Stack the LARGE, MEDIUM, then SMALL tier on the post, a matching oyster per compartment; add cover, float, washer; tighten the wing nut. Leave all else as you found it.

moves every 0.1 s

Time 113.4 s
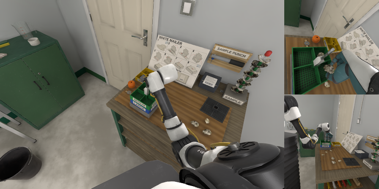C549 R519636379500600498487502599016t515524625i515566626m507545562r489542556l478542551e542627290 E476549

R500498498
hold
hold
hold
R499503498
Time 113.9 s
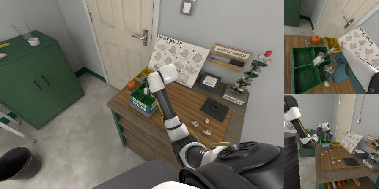C549 R519636379500600498487502599016t515524625i515566626m507545562r489542556l478542551e542627289 E476549

R499508497
R499513496
R499514497
R499515498
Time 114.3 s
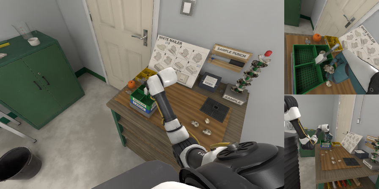C549 R519641378500600498487502599016t515524625i515566626m507545562r489542556l478542551e542628287 E476549

R499514499
R499512499
R499510498
R499505499
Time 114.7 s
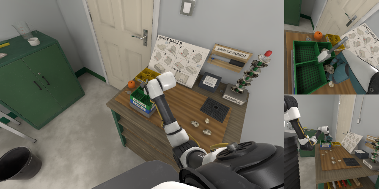C549 R519646378500600498487502599016t515524625i515566626m507545562r489542556l478542551e542629285 E476549

hold
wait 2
Rt500505499i501495499
Rt499500500i500499500
Rt500498500i500502500
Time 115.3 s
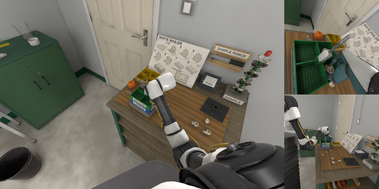C549 R519647379500600498487502599018t515523625i515567626m507545562r489542556l478542551e542629284 E476549

Rt500496500i500504500
Rt500494500i500508500m500499503r500499502l500499502
Ri500507499m500499507r501497503l500499504
Rt498495499i500506499m500498507r500499506l500499503
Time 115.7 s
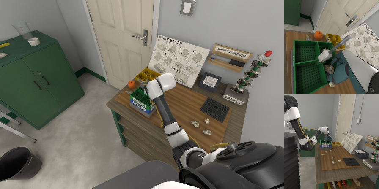C549 R519647379500600498487502599022t517521625i515573626m507544565r490541558l478541553e542629284 E476549

Rt498495499m500499507r500499504l501499505
Rt497495500m500500505r500500503
Rt497493500r500500502l501499504
R500498498t498500500i500501500m499501502r500500504
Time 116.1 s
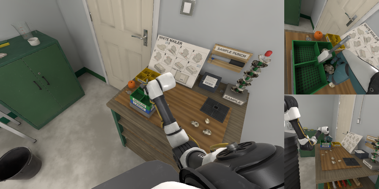C549 R519647379500600498487502599022t517521624i515574625m507543573r490540563l479539558e542629284 E476549

R500497498t498505500i500495500m499500500r500500502l500500501
R500492498t499508499i501493499m500500497r500501498l500500497
R500483498i501492499r500500497l501500497
R500476499t499495501i499502501m500500502r500500502l500500501
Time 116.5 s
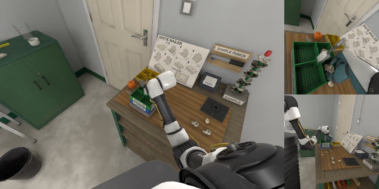C549 R519643378500600498487502599015t516526624i516570625m506543571r490540562l479539557e542629285 E476549

R501473500t499493501i499504501m500500502r500500502l500500502
R502479500t499493501m500500502r500500502
Rt500497500i500501500m500501502r500500501l500500501
Rt500501500
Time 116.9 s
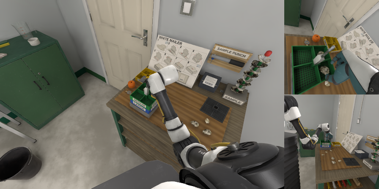C549 R520637379500600498487502599024t515519625i515574626m506543574r490540565l478539559e543627289 E476549

Rt500501500m500500501r500500501
hold
Rl501500500
hold
R499498499
hold
R501497498t500495500i500505500
R511491497t500486500i500514500
R523486495
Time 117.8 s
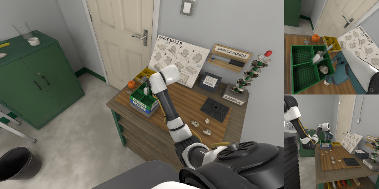C549 R521637378500600498487502599030t515516625i515579626m506543574r490540566l479539559e545627289 E476549

R535485490500503498500
R542489483500507496500
R547498475501513493500
R547506469501517491500
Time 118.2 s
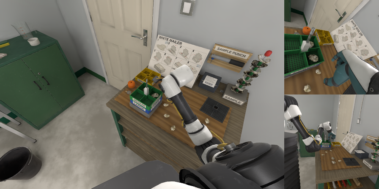C549 R536633373505600499495502600044t515506625i515587626m506543574r490540566l479539559e563624286 E476549

R547515464499521488500
R547520462498524486500
R546526460497527485500
R545530460496527485500
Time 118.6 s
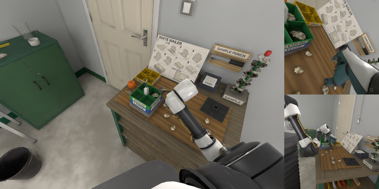C549 R557642357521597492530501595044t515506625i515587626m506543574r490540566l479539559e573625273 E476549

R544533460494525487500
R543532461494523488500
R537527466495517491500
R528520473496511494500
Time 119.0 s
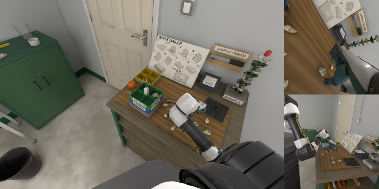C549 R573653343530593479555501584044t515506625i515587626m506543574r490540566l479539559e579624262 E476549

R516511484498506497500
hold
hold
hold
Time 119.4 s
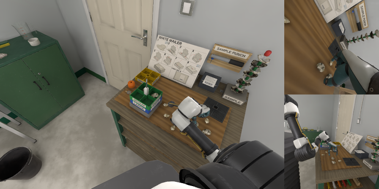C549 R576655340531592477558501582044t515506625i515587626m506543574r490540566l479539559e582622260 E476549

hold
R499499500
hold
hold
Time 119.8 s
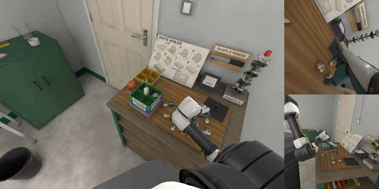C549 R576655340531592476558501582044t515506625i515587626m506543574r490540566l479539559e582622260 E476549

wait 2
R498499501
hold
R498499501
hold
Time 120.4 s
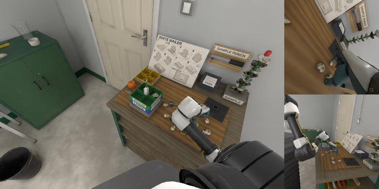C549 R576655340531592477558501582044t515506625i515587626m506543574r490540566l479539559e582622260 E476549

hold
hold
R500506501t500504500i500496500
R501513502499501500500
R501520501499502500500i500496500
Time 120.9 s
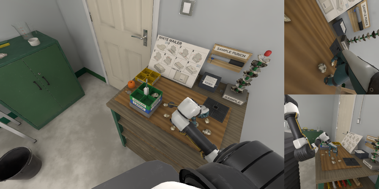C549 R577658341531592476558502581040t515509625i515584626m506543574r490540566l479539559e581623260 E476549

R500521501t500503500i500495500
R499519500i500495500
R499515500t500503500i500495500
R499508500t500503500i500495500
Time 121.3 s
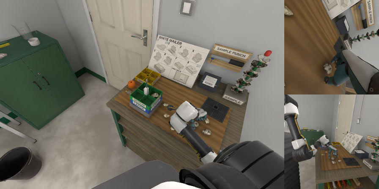C549 R577666341531592475559502581034t515512625i515578626m506543574r490540566l479539559e577625258 E476549

Rt500503500i500495500
Rt500503500i500495500
Rt500504500i500494500
Rt500505500i500494500
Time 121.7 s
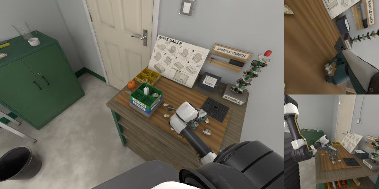C549 R577667341531592475559502581027t515516625i515572626m506543574r490540566l479539559e577625258 E476549

Rt500505500i500494500
Rt500505500i500494500
Rt500505500i500494500
Rt500505500i500494500
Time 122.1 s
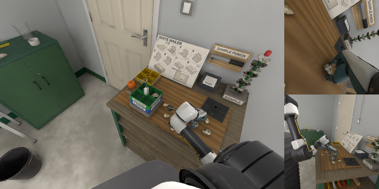C549 R577667341531592475559502581019t515521625i515566626m506543574r490540566l479539559e577625258 E476549

Rt500501500i500498500
Rt501505499i501494498m500500499r500500499
Rt501510498i501490497m500500497r500500497l500500497
Ri501491497
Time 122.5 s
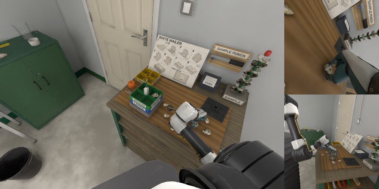C549 R577666341531592475559502581017t515521625i515564625m506543573r490540565l479539559e577625258 E476549

Rt500511498i501491498m500500497r500500497l501500497
Rm500500497r500500497l501501498
R499493500m500500497l501501498
R499484500t501510498m500500497r500500497l500500498
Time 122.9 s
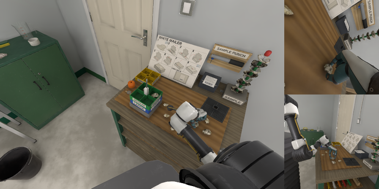C549 R577665341531592475559502581017t514522625i515564626m507544569r490540561l479540555e577625258 E476549

R499472501m500500497r500500497l500500498
R499462501
R499462500m500500497r500501498l500501498
R498470500
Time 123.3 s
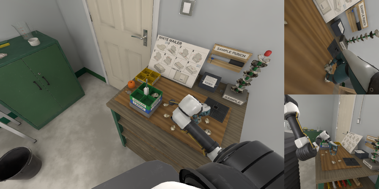C549 R577653341531592476559502581017t515522624i515565626m507544566r490540558l479540553e583621261 E476549

R498483499
R498491500i502490497m500501498r499501499l500501499
hold
hold
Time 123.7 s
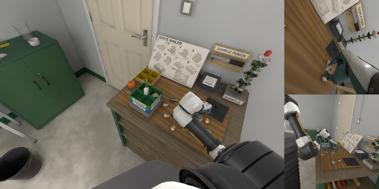C549 R577650341531592475559502581017t515522624i516564626m507545563r490541557l478542552e585620263 E476549

Rr500501499
hold
B503505496
R499499500 B509512490
B515522482
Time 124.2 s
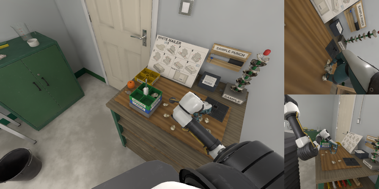C549 R576650341530592475559502581017t515522624i516564625m507545563r490542556l478542551e583620263 E476549

B521530475
B527538469
B532544464
B536549459
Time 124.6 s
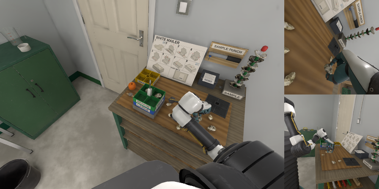C549 R576650341530592475559502581017t515522624i516564625m507545563r490542556l478542551e583620264 E476549

B539553455
B541555453
B542556452
B541555453
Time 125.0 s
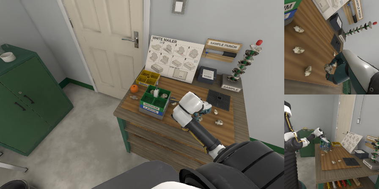C549 R577650341531592475559502581017t515522624i516564625m507545563r490542556l478542551e585620264 E476549

B540554454
B537550458
B533546462
B529540467
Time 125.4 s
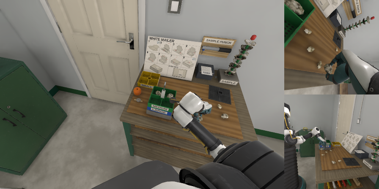C549 R578650341531592475559502581017t515522624i516564625m507545563r490542556l478542551e587619263 E476549

B523532473
B518524479
Rt502510498r500501499 B511516486
R501499499 B505507494
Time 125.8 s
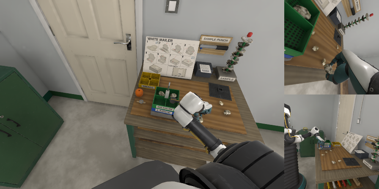C549 R578650341531592475559502581017t515522624i516564625m507545563r490542556l478542551e587619263 E476549

hold
hold
hold
hold
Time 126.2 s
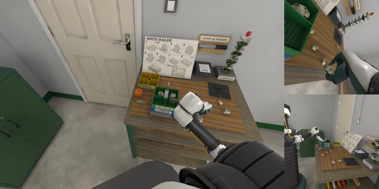C549 R577650341530592475559502581017t516522624i516564625m507545563r490543556l478542551e585619263 E476549

hold
hold
hold
hold
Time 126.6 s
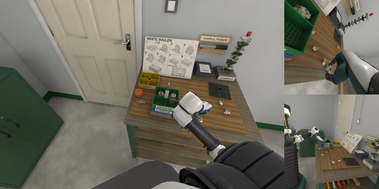C549 R577650341531592475559502581017t516522624i516564625m507545563r490543556l478542551e585620263 E476549

hold
hold
hold
R486490503
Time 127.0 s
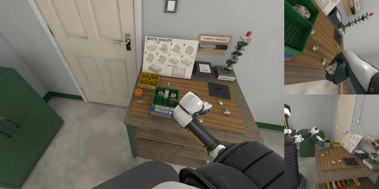C549 R577650341531592475559502581017t516522624i516564625m507545563r490543556l478542551e585620263 E476549

R474480506500499500500
R458469509501492499500
R449463510502484499500
R445461511502475499500
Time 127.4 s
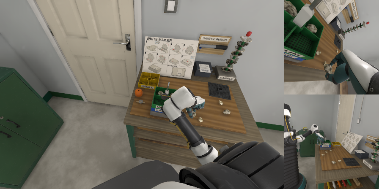C549 R564641343533592479551501586017t516522624i516564625m507545563r490543556l478542551e566629267 E476549

R447462511502469499500
R452466510502465499500
R456469509502464500500
R458472510501464500500
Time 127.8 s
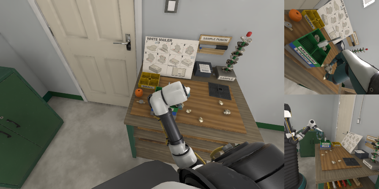C549 R548629348539592495517498599017t516522624i516564625m507545563r490543556l478542551e544633269 E476549

R457473511500464500500
R455475514499465500500
R453478517499466500500
R459490520499472500500
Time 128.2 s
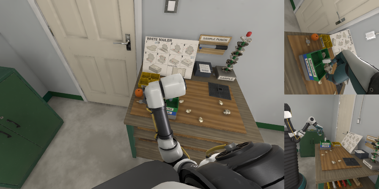C549 R530618354536592514466499594017t516522624i516564625m507545563r490543556l478542551e530632275 E476549

R468505521499479499500
R484525520498488499500
R497539518498494500500
R508544513499498500500
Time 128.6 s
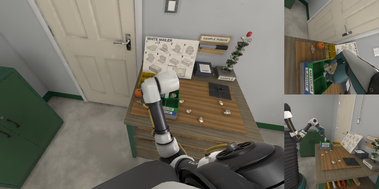C549 R522625362534592519448502585017t516522624i516564625m507545563r490543556l478542551e531631277 E476549

R511539509500499500500
R508524504
hold
hold
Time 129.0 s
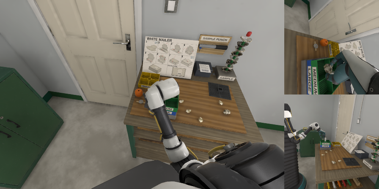C549 R524636365534592519447502585017t516522624i516564625m507545563r490543556l478542551e539633273 E476549

hold
hold
hold
R500499499
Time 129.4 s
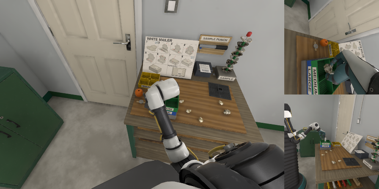C549 R525636365534592519447502585017t516522624i516564625m507545563r490543556l478542551e540633273 E476549

hold
R500501499
R502505500
R504511500
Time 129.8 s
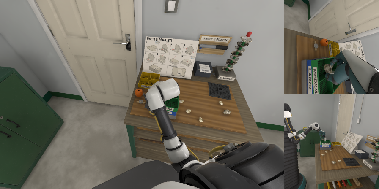C549 R525637365534592520447502585017t516522624i516564625m507545563r490543556l478542551e541633272 E476549

R504514500
R502515499
R500515499
R499514499
